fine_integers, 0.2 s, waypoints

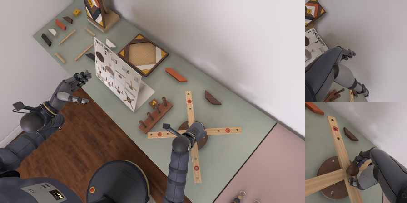R 631 -372 123, 0 0 -100, 97 -26 0, 36, tips 15 22 124, 24 74 125, 6 72 125, -10 40 66, -21 39 60. L 537 28 490, 59 -80 -10, -80 -60 3, 96, tips 15 12 123, 21 -106 124, 4 -106 125, -13 -107 122, -28 -104 102. Base. Camera 458 -404 1014, 24 31 -92, 48 -86 -17
63137,-37225,12285,-24899,-19130,8,3648,1481,2159,12435,2355,7383,12519,582,7230,12492,-973,4019,6561,-2123,3940,5976,53655,2832,49018,17561,-8520,15702,9600,1503,1202,12307,2111,-10566,12423,398,-10620,12530,-1255,-10689,12154,-2814,-10437,10222,0,0,0

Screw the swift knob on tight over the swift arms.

63567,-37005,12423,-24961,-19092,37,3397,1465,2170,12435,2318,7222,12498,582,7130,12492,-976,4037,6522,-2102,3940,5989,53503,3180,49050,17550,-8496,15713,9600,1500,1195,12310,2112,-10563,12425,398,-10616,12531,-1257,-10692,12153,-2815,-10435,10223,-21,0,-11
